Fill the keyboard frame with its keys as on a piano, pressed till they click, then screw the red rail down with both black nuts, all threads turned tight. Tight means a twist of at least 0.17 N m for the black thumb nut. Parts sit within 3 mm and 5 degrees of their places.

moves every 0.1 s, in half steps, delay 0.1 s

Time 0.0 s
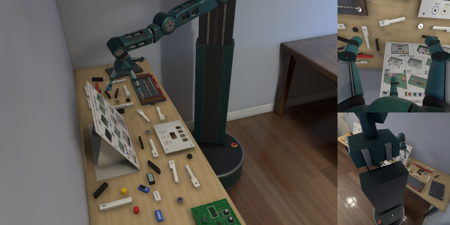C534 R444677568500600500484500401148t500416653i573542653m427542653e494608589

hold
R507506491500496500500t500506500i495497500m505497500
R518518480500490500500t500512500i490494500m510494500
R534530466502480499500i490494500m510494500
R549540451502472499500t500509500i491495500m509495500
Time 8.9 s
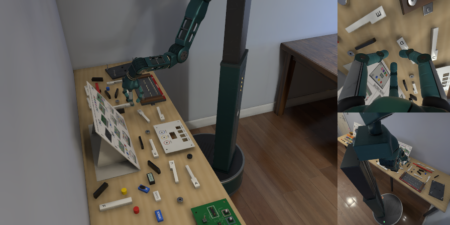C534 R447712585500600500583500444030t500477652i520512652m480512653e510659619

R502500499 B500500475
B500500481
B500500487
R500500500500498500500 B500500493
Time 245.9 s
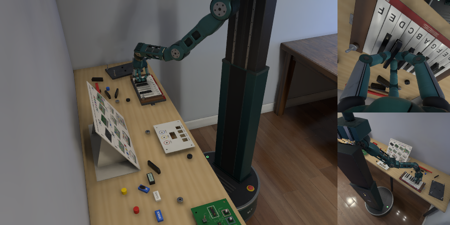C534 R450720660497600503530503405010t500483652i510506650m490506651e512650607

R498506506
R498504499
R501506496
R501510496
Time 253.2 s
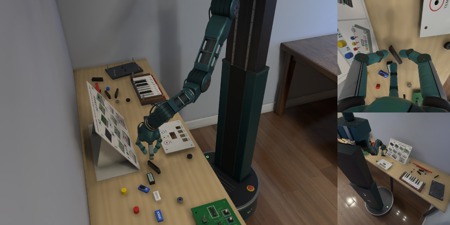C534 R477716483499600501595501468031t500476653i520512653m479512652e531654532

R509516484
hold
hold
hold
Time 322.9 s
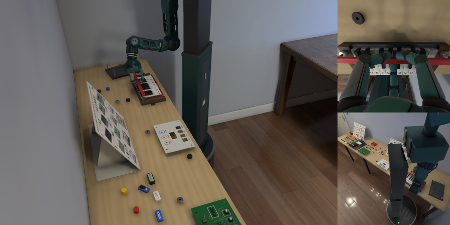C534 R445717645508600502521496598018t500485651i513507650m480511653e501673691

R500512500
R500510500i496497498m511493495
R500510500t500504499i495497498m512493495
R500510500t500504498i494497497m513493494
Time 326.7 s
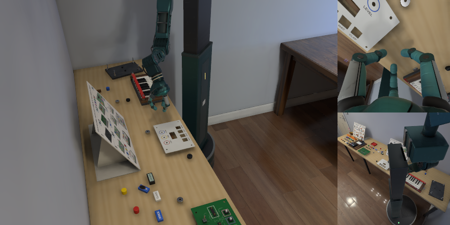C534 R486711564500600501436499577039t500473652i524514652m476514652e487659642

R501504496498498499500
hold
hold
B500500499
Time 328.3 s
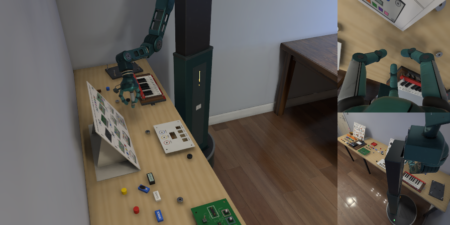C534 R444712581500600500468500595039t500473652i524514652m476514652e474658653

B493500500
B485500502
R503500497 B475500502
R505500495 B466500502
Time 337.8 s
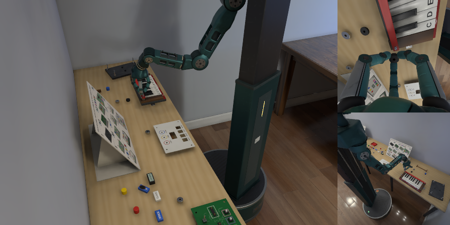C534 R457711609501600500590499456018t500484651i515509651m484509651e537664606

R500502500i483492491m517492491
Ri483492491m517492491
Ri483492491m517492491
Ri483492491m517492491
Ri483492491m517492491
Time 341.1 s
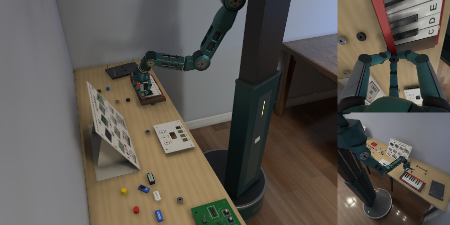C534 R458717611499600500588500452019t500483652i515509651m484509651e540665607

R500502500501584498500i482493491m518492491
R500502500500604500500i482493490m518492490
R498502499500614500500i482493491m518492491
R498502499500616500500i482493491m517492491
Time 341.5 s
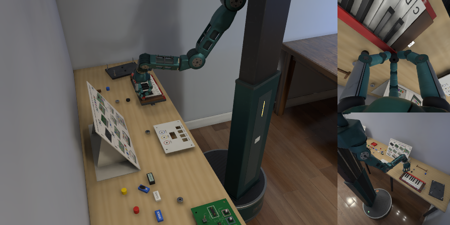C534 R458717611500600499531499405018t500484652i516509651m484509651e529659603

R498502499501616498500i482493491m517492491
R496502499501616498500i482493491m517492491
R496502499500616500500i482493491m517492491
R496502499500612500500i482493490m517493491
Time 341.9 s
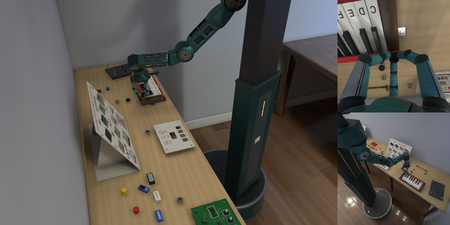C534 R458717611500600500458500409018t500483652i516509651m484509651e517650602

R498500501500594500500i482493490m516493491
R498500501500572500500i482493491m516493492
R498500501498540499500i482493491m516493491
R498500501498516499500i482493491m517493491
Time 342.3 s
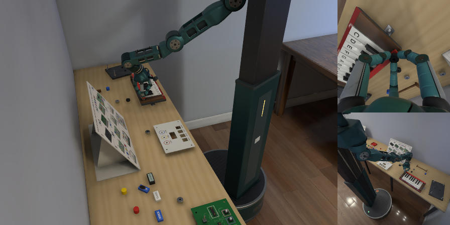C534 R458717611500600501413501451019t500483652i516509651m484509651e505637605

Ri482493490m517493491
Ri482493490m517493491
Rt500509496i485494493m514494493
Rt500503499i494498498m505498498
Rt500499500i501500500m499500500
Rt500499500
R498502501t500498500i501501500m499501500
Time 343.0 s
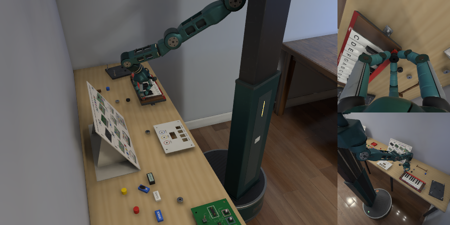C534 R458717611501600501411501454020t500482652i517510652m484509651e503633606

Rt500498500i501501500m498501500
Rt500494500i504502500m495503500
Rt500493500i505503500
Ri505503500m496502501
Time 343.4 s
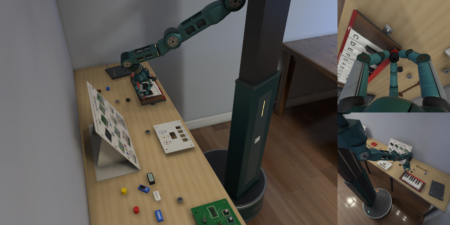C534 R458717611500600501411500454026t500479652i519511652m482511651e503633606

Ri502501500
hold
R501500498500496500500m499501500
R501500498500490500500
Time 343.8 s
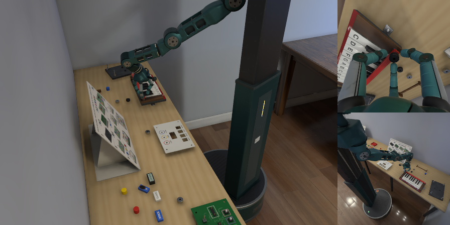C534 R458717611500600501411500454036t500474652i523513652m478513652e503633606

R500498500500472500500
R498498499498452499500
R501498498498428499500
R501496498500412500500
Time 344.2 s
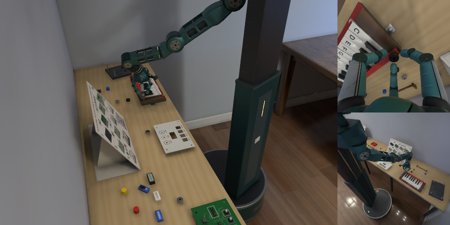C534 R458717611500600500422500437036t500474652i523513652m477513652e506638604

R502494499502404501500
R502494501500404500500
R502496501500420500500
R500498500502442501500
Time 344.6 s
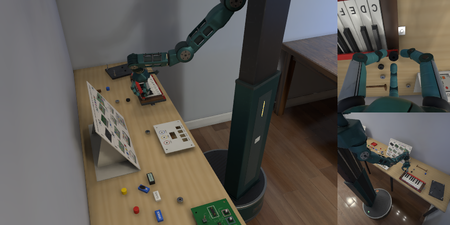C534 R458715611500600500479500402036t500474652i523513652m477513652e519651602

R501498490500468500500
R503500480
R512500480499498502500
R521500485
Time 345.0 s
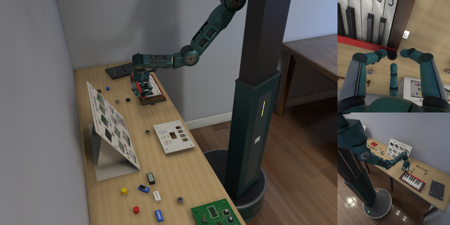C534 R458715609501600500507500400036t500473652i523513652m477513652e524656601

R526502482
R523502477t500504499
R512504470t500506499
R497502466
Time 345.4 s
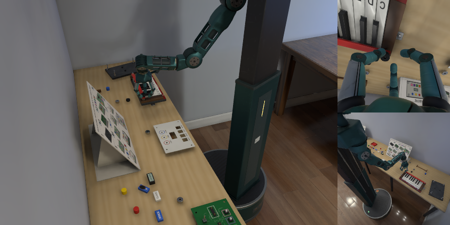C534 R462715606500600500507500400039t500469653i523513652m477513652e528658600

R481502472t500506499
R467502485t500505499
R459500497
R465500507t500499500
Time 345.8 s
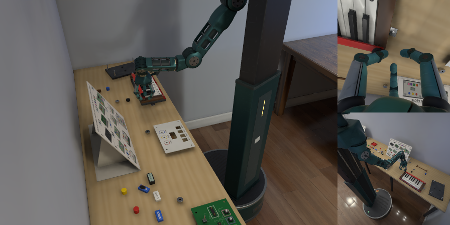C534 R461715600500600500507500400034t500478652i523513652m477513652e526656598

R477500516t500497500
R485500523t500495501
R499500527t500494502
R510502525t500493502
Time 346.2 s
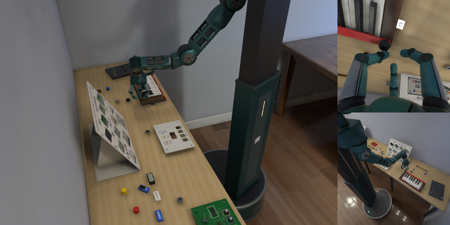C534 R455715603500600500507500400033t500479650i523513652m477513652e521652598

R519504522t500493503
R529504516t500492503
R533504507
R535506499t500495502
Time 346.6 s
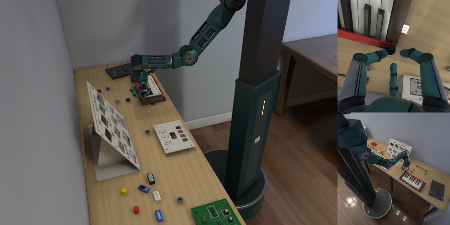C534 R456714607499600500507500400036t500474652i523513652m477513652e524655600

R530508488t500497501
R522506479t500501500
R510502472
R496500468t500505499
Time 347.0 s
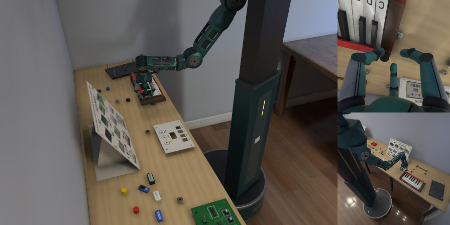C534 R462715606500600500507500400041t500467654i523513652m477513652e528658600

R480498474t500506498
R467498485t500508498
R456498494t500506498
R449496503t500504499
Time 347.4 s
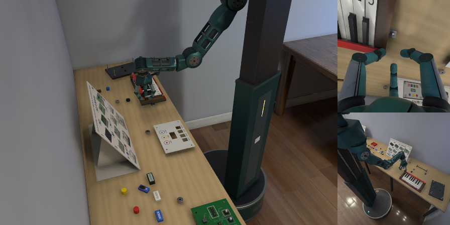C534 R463716601502600500506500400037t500473653i523513652m477513652e526656598

R464500517t500498500
R481502524t500497501
R499498527t500495501
R514498525t500494502
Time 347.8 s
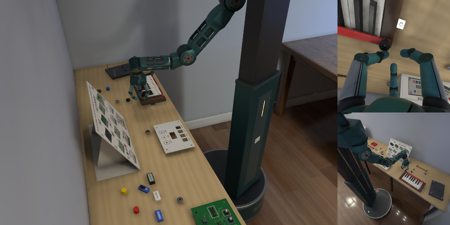C534 R454716603500600500507500400033t500478651i523513652m477513652e520652598

R522500518
R527504514t500494502
R529506506t500496502
R534506499
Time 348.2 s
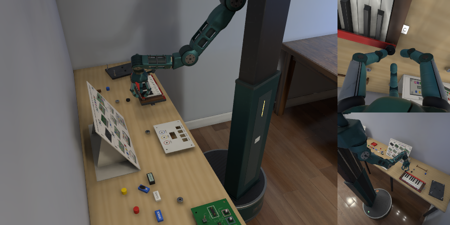C534 R456715607499600500507500400036t500474652i523513652m477513652e524655600

R532506488
R527508478
R512506470t500502500
R497504466t500504499
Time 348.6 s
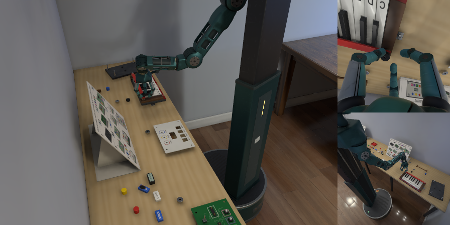C534 R462715606499600501507501400040t500469654i523513652m477513652e528658600

R480500474t500505499
R465498482t500506498
R457498492t500506498
R446498500
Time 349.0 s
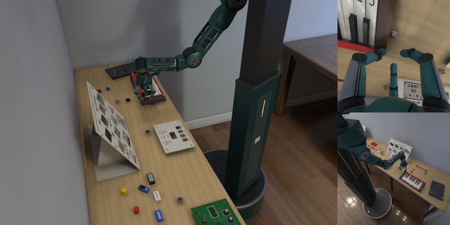C534 R463716602502600501505501400038t500471653i523513652m477513652e526656598

R455496514
R479502523t500496501
R499500527t500495502
R512498524
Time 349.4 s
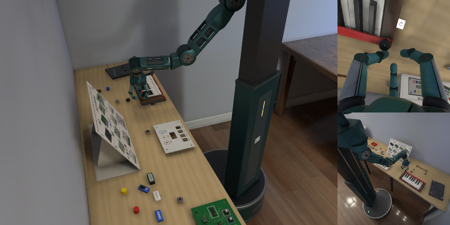C534 R454716603500600500506500400034t500477651i523513652m477513652e520652598

R514500516t500496502
Rt500495501
Rt500496501
hold
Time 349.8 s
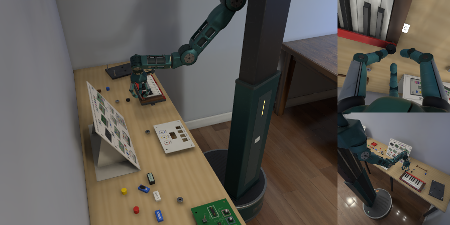C534 R455715607499600500507500400036t500474652i523513652m477513652e522654600

R508502500
R514502502
R522502504
R520502503
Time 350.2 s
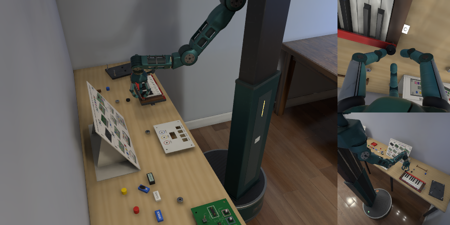C534 R456715607499600500507500400038t500471653i523513652m477513652e522654600

Rt500502500
hold
Rt500504499
R503502497
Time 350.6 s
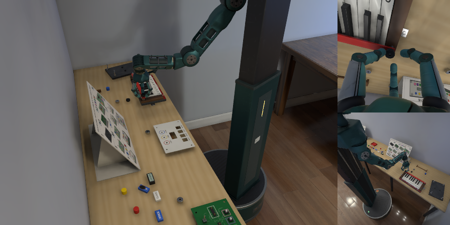C534 R458715608499600500507500400039t500470654i523513652m477513652e524656601

Rt500505498
R514502495t500505498
R525502492t500506498
R531502484
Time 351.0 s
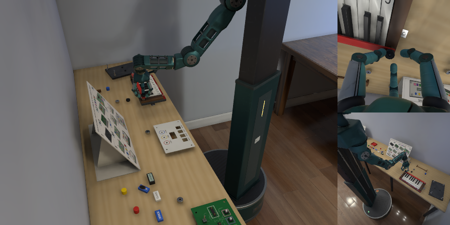C534 R459715608499600500507500400038t500471653i523513652m477513652e525656601

R526502474t500507498
R511502468
R495500465t500506499
R480500474
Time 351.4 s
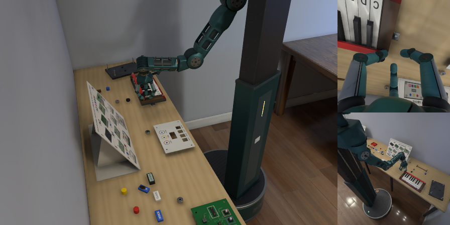C534 R463716603500600500507500400034t500476651i523513652m477513652e529659600

R472500488t500499501
R471500500t500496501
R475500508
R479500515t500494501
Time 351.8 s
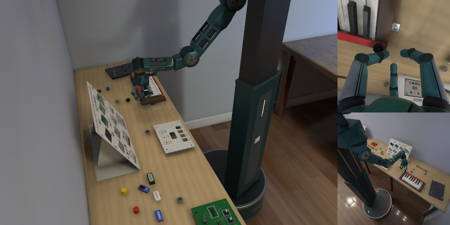C534 R458716601500600500507500400033t500479651i523513652m477513652e524655598

R483500524t500492502
R494500529t500490503
R508500531t500489503
R524502525t500490503
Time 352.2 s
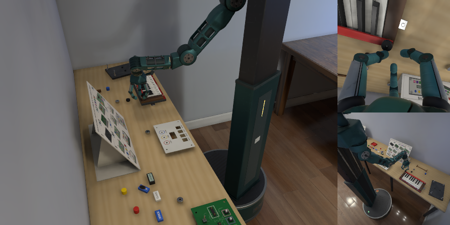C534 R454716604499600500507500400034t500477651i523513652m477513652e521653599

R533502517t500490503
R535504508
R532506498t500498501
R526504488t500502500
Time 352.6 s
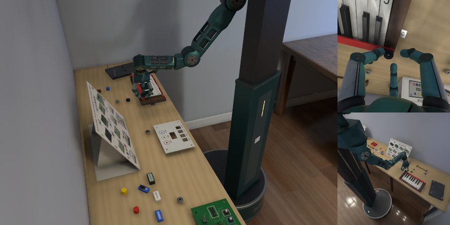C534 R460716607500600500507500400041t500467654i523513652m477513652e525656601

R520500481t500506499
R509500474t500507498
R496500470t500507498
R482500476t500507498
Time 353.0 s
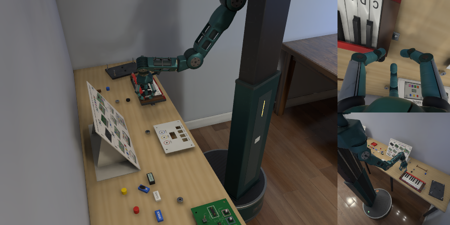C534 R463716603500600500507500400039t500470653i523513652m477513652e529659600

R468498487
R462498496t500504499
R463498506t500499500
R475502516t500498501
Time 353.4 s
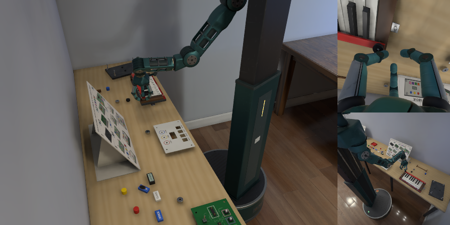C534 R458716600500600500507500400033t500478651i523513652m477513652e524655597

R485500525t500495502
R499500527t500494502
R511500528t500492503
R523502523t500491503
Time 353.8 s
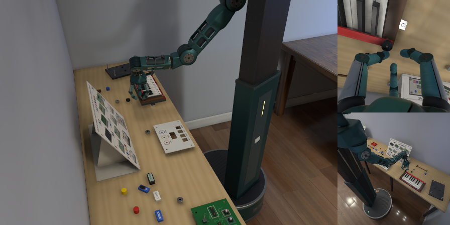C534 R454716604499600500507500400032t500480650i523513652m477513652e521653599

R532504519t500489503
R540506511t500490503
R539508500
R532508488
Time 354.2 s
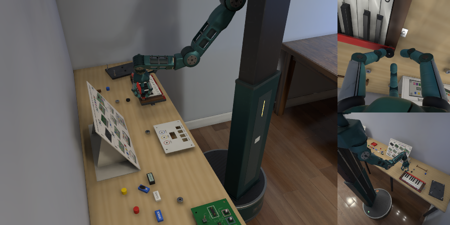C534 R459715608499600500507500400039t500469653i523513652m477513652e525656601

R522504479t500501500
R507502473t500505499
R496502470t500506498
R481500478t500507498
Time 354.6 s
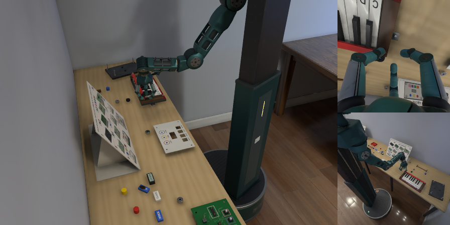C534 R463716603500600500507500400040t500468654i523513652m477513652e529659600

R468498487t500507498
R460496495t500505498
R458496503
R470502517
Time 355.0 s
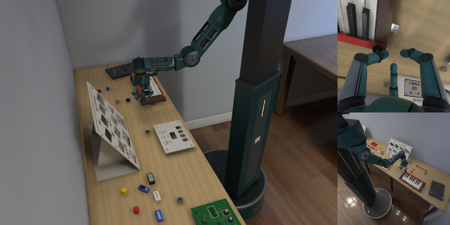C534 R458716600500600500506500400033t500478651i523513652m477513652e524655597

R483502524t500497501
R498500529t500495502
R513500527t500493503
R523502523t500492503
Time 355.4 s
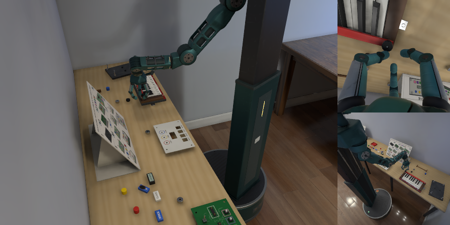C534 R454716604499600500507500400032t500480650i523513652m477513652e521652599

R530506519t500491503
R530506519501498496500t500492503
R523506521501492496500t500493503
R512510518499474498500
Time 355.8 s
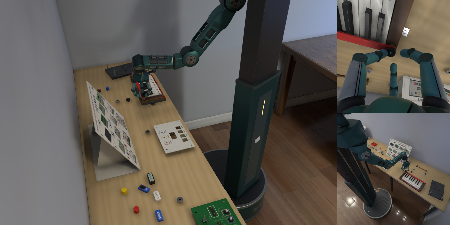C534 R458715608499600501509501400037t500472653i523513652m477513652e524656601

R500506515499454498500t500499500
R498504508500430500500t500503499
R499504502500412500500t500504498
R502502501500404500500
